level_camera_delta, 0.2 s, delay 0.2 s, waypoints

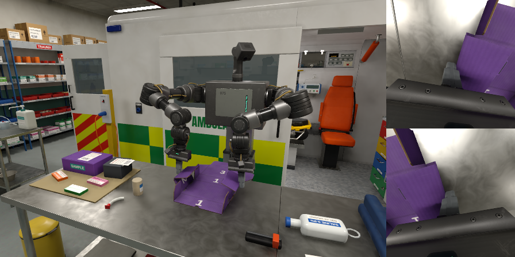R -75 509 1054, -6 100 2, -91 -6 42, 0. L 219 511 919, 6 100 -4, -90 7 42, 0. Base. Camera 586, 0 26 97, 100 1 0

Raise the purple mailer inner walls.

R471498512500501498500 L527497485501500501500 B500500500
